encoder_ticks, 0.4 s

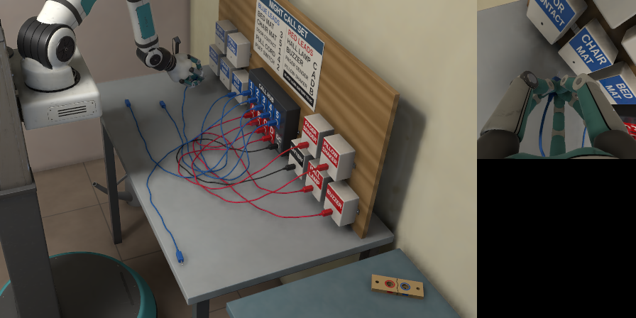R joints -38 57 111 27 -42 99, 604 334 85, 78 23 -59, 11 -97 -23, 5, tips 0 -9 141, 6 -2 140, 5 8 141, -4 13 143, -11 -10 143. Torso joints 791. Base. Camera -97 -1507 1201, 35 72 -60, 92 -40 5
1612,2691,3307,2351,1566,3180,5,0,-9,141,6,-2,140,5,8,141,-4,13,143,-11,-10,143,791,0,0,2048

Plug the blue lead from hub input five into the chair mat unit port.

1575,2757,3187,2625,1557,3090,15,0,8,127,-18,6,117,-12,-16,116,11,-16,116,18,8,115,791,0,0,2048
